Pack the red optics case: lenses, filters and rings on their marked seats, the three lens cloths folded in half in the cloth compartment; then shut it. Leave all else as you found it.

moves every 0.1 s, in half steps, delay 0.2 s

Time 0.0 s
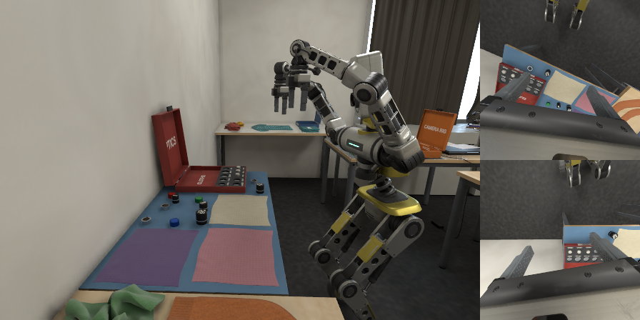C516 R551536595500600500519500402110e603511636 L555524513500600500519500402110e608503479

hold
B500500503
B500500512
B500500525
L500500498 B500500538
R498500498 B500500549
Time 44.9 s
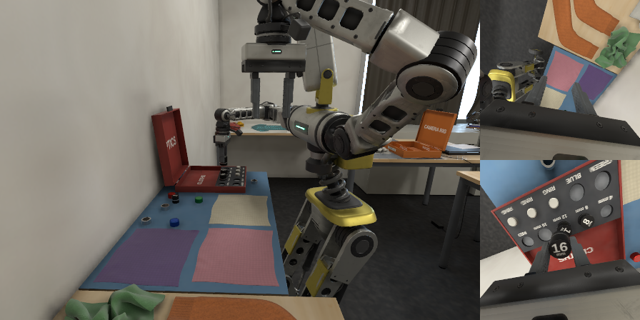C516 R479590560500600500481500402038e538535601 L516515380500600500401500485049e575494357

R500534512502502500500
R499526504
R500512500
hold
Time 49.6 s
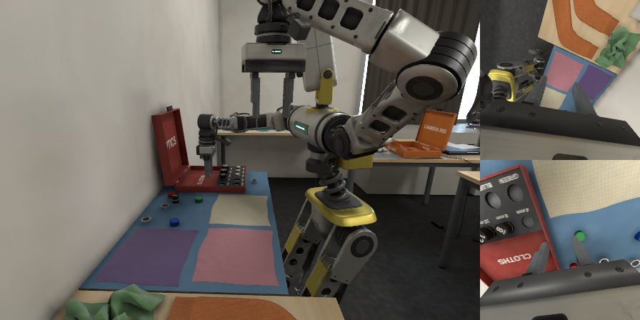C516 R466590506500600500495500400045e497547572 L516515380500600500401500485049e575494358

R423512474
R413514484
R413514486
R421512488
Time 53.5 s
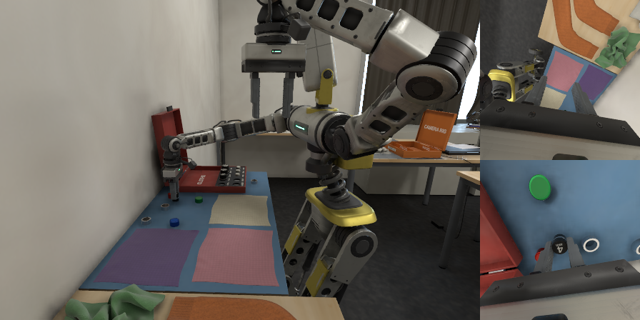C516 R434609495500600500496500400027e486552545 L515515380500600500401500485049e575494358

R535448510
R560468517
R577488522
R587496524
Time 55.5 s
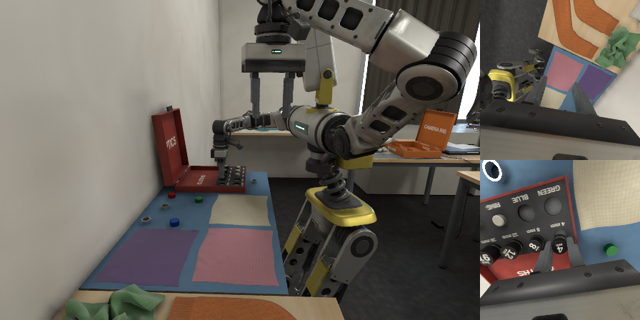C516 R479599527499600500496500400027e514546589 L515515380500600500401500485049e575494358

R500504498
R500510498
R498514498
R498520498
R500522500
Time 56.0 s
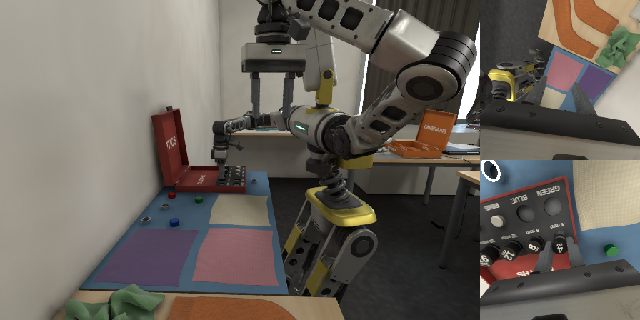C516 R479600526499600500496500400027e514546589 L516515380500600500401500485049e575494358

R502520500
R500516500
R500512500
R502510498
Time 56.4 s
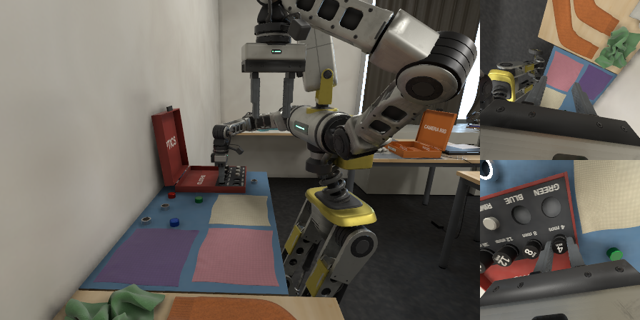C516 R479604526499600500496500400027e514548589 L515515380500600500401500485049e575494358

hold
hold
R502500500500498498510
hold
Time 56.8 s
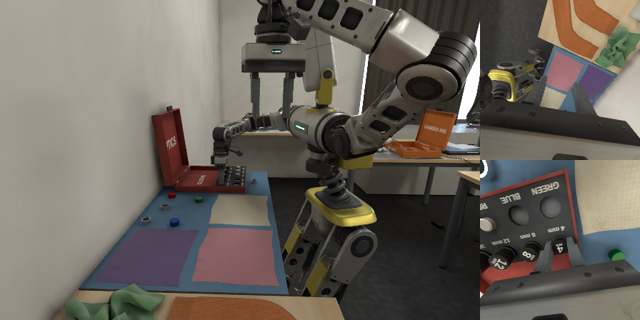C516 R479606526499600500496500400027e514548589 L515515380500600500401500485049e575494358

hold
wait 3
R500494500
R500484500
R500468500
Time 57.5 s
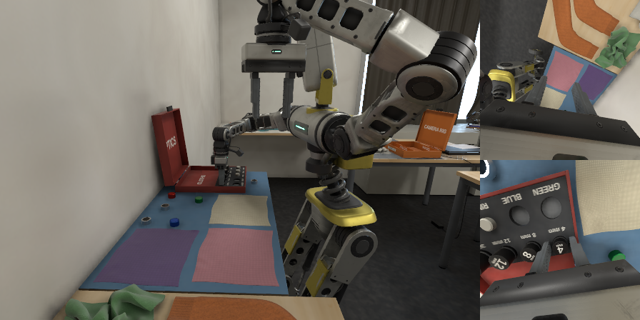C516 R479606526500600501497501400037e514548589 L516515380500600500401500485049e575494358

R500458500
R500464500
R500478500
hold
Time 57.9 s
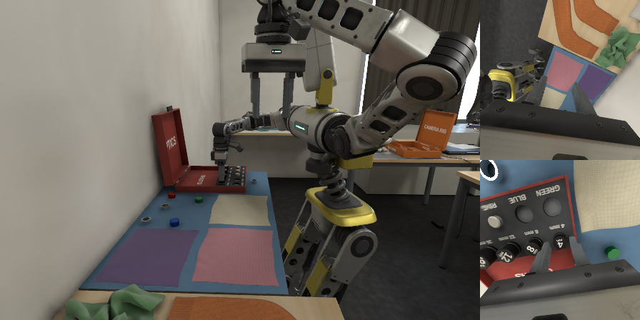C516 R479600526500600500497500400037e514547589 L515515380500600500401500485049e575494358

R498498500
hold
R500500500
hold
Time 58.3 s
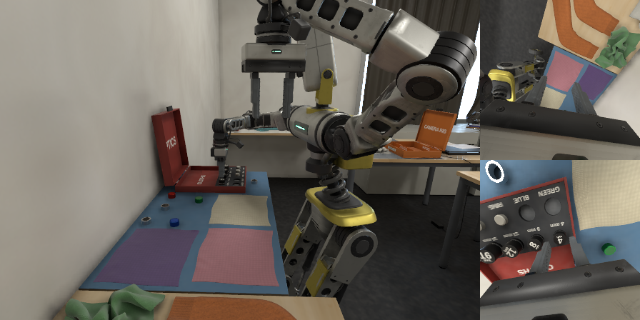C516 R479597526500600500497500400037e514546589 L516515380500600500401500485049e575494358

hold
R495500493500500500513
R489500484
R479500470
R469498456
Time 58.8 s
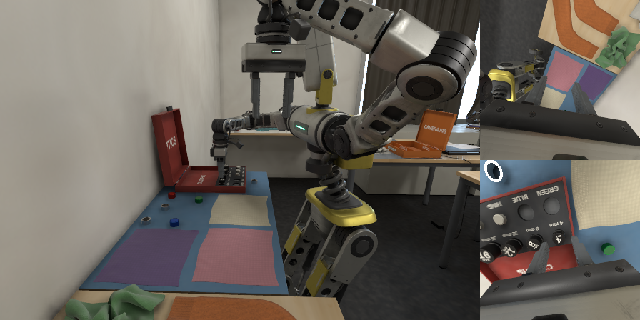C516 R478597525500600500497500400050e513546589 L516515380500600500401500485049e575494358

R462498442
R457498435
R453498433
R453498433
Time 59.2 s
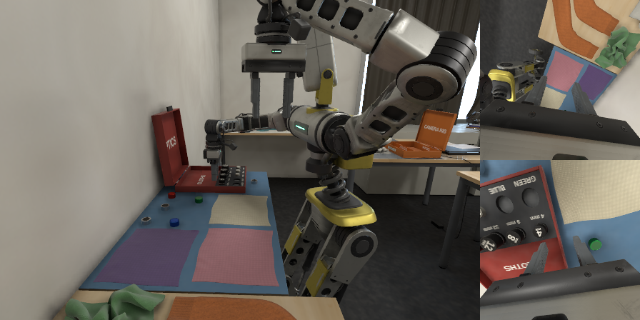C516 R471597515500600501497501400050e504549581 L515515380500600500401500485049e575494358

R455500433
R458502438
R468514454
R481528472
